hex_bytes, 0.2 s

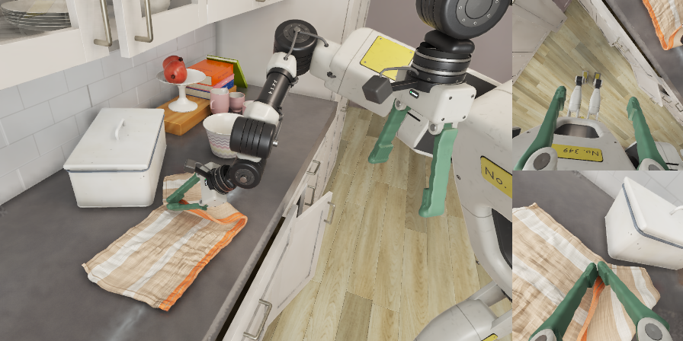R -183 579 713, -76 62 20, -18 -49 85, 2. L 240 287 434, 4 100 1, -24 -1 97, 124. Camera 643, 3 55 84, 100 -6 0

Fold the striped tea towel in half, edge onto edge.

82B7B27FD81081077BF4B8017FF800800800800000
